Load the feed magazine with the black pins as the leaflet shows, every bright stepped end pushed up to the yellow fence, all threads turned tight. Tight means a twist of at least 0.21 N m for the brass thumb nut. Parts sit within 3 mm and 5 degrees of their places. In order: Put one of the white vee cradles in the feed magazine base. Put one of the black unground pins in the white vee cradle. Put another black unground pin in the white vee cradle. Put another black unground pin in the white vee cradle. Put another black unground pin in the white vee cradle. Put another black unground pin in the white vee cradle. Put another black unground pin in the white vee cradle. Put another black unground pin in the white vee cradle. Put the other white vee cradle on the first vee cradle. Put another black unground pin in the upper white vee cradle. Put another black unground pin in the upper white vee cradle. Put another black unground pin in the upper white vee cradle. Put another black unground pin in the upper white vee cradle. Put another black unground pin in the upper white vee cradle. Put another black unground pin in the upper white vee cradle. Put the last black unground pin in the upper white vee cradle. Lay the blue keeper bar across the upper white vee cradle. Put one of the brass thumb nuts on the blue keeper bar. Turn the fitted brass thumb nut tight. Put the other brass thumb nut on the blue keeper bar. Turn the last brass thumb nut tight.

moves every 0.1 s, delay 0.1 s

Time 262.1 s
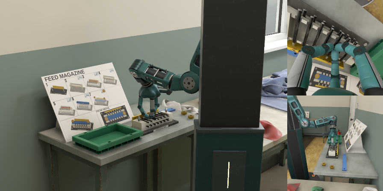C515 R502660750500600500430500429003t500488651i508504650m492505650e546608704

hold
R499500501
hold
hold
hold
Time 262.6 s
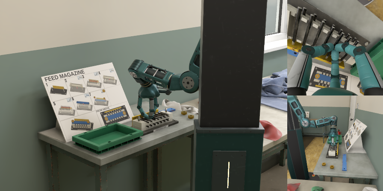C515 R501660750500600500430500429003t500488651i508504650m492505650e546607704

Ri499499500m501499500
Rt500499500i502501501m498501501
Rt500497501i506503502m495503502
R500499500t500496501i507504502m494504502
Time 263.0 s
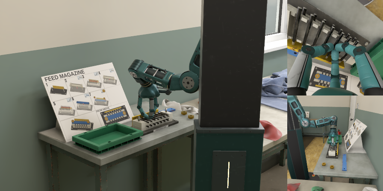C515 R501660750500600500430500429005t500487651i509505650m491505650e546607704

R500495500501500500500i505503502m495503502
R500489500501500501500t500498501
R501484500502500502500
R501481500503500504500
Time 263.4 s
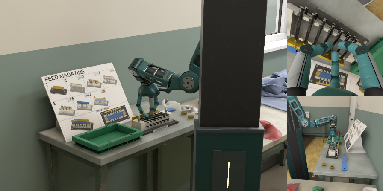C515 R501657750499600501430500429016t500483652i514508652m486508652e546607704

R501482499504500504500
R501486499
R500491500
hold
